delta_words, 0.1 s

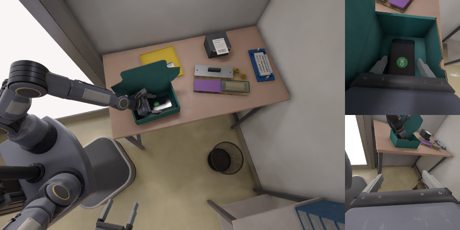R -195 757 -118, 22 45 87, 92 -39 -4, 110. L -86 873 345, 67 71 23, 33 0 -95, 83. Base. Camera 891, 0 95 31, 100 0 0

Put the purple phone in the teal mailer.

R right 0 tipaway 0 L left 9 up 31 near 4 B500500500
